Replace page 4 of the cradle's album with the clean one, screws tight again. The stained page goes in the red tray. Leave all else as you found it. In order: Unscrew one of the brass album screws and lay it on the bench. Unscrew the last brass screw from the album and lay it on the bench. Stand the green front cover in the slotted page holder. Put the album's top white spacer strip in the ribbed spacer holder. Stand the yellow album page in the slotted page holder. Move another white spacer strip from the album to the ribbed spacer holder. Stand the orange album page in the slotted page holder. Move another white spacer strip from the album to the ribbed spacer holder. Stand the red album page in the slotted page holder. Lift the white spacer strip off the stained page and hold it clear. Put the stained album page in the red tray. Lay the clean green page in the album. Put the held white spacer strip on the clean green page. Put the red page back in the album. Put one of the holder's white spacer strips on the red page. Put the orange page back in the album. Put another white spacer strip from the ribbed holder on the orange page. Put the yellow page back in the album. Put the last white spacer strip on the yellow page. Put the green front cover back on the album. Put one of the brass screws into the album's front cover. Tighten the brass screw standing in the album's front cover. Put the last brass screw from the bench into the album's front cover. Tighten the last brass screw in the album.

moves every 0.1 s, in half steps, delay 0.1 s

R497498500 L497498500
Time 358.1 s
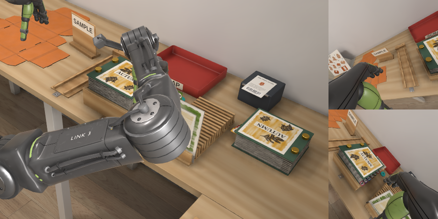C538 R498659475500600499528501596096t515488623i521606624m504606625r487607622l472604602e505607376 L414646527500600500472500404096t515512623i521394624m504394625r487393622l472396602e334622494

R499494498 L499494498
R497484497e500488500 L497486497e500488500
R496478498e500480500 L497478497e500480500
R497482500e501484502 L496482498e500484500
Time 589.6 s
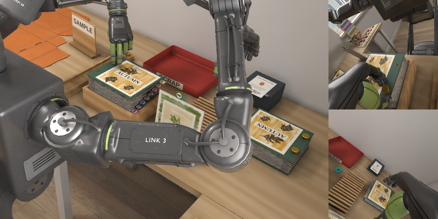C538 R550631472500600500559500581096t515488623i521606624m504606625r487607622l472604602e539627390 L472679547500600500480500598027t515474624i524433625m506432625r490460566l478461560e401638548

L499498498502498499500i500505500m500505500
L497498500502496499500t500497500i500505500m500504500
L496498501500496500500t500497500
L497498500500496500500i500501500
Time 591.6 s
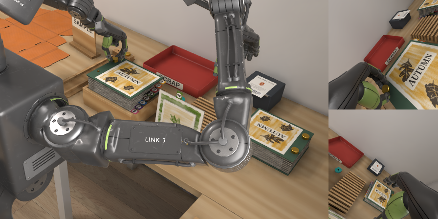C538 R550631472500600500559500581096t515488623i521606624m504606625r487607622l472604602e539627390 L472679547500600500429500429013t514468624i524439625m506440625r490458557l479460552e380614547

L500500497498396501500e593472474
L500500497498394501500
L500500497501396502500r500499499l500499499
L500500497501396502500e595500464
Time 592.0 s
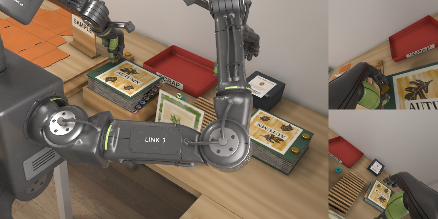C538 R550631472500600500559500581096t515488623i521606624m504606625r487607622l472604602e539627389 L472679546501600499497499400013t515468624i524439625m506441625r490457556l478459551e399610542

L500500497500394503500
L502500499500394503500
L502500499498396501500e571526469
L499500498498398501500e564516464
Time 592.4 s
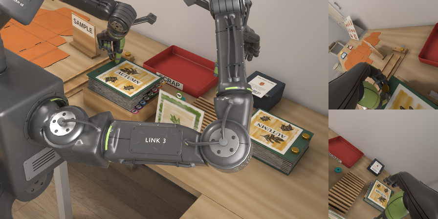C538 R550631472500600500559500581096t515488623i521606624m504606625r487607622l472604602e539627390 L472679546500600500560500420013t515468624i524439625m506440625r490457556l478458551e415614535

L499500498500426500500
L500500497501468502500
L499500498
hold
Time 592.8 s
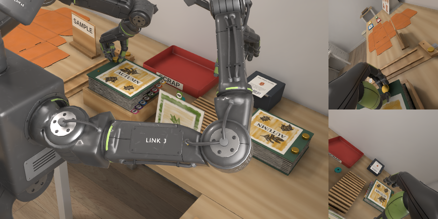C538 R550631472500600500559500581096t515488623i521606624m504606625r487607622l472604602e539627390 L472679546500600500588500453013t515468624i524439625m506441625r490457556l478458551e421615532

hold
hold
L499498498
L499496498
L499494498
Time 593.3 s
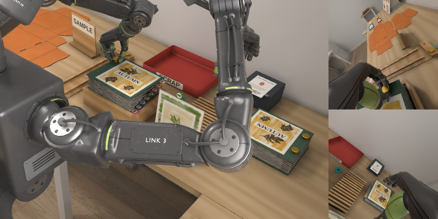C538 R550631472500600500559500581096t515488623i521606624m504606625r487607622l472604602e539627390 L472678546500600500588500452013t516468624i524439626m506441625r490457556l478458551e421615532

hold
hold
L497494500
L497490500e502490493
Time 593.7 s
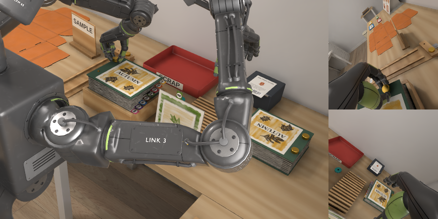C538 R550631472500600500559500581096t515488623i521606624m504606625r487607622l472604602e539627390 L472678546500600500588500452013t516468624i524439626m506441625r490457556l478458551e421615532

L497484500e502484490
L496480501t502492498i499507498m500502500e499482490
L493478511499506498500t501492498e494476492
L492480525499516498500e490480498
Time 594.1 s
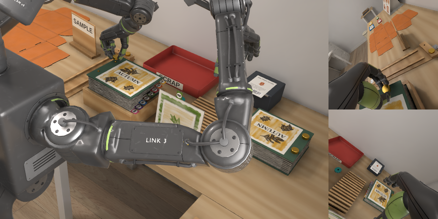C538 R551631472500600500559500581096t515488623i521606624m504606625r487607622l472604602e539627390 L472675547500600500588500452014t517468624i524439626m506441625r490457556l478458551e420610530

L489486546500528500500e479488510
L486494567500540500500
L483500585500550500500
L480506595502556499500t501490497
